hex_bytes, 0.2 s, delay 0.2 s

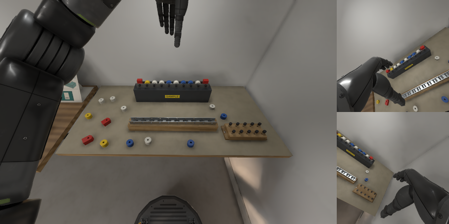R 440 56 298, 0 100 0, 0 0 100, 96, tips 15 -12 123, 21 106 124, 4 106 125, -13 107 122, -28 104 102. L 23 106 411, 0 100 0, 1 0 -100, 96, tips 15 12 123, 21 -106 124, 4 -106 125, -13 -107 122, -28 -104 102. Base. Head 0 45. Camera 586, 0 73 68, 100 0 0

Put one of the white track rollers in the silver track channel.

8008008008008008000008008008008008008008008008008008008008008008008008008008008008000568008008007E68008008009337DA8008CD80D80084081A800800800800800
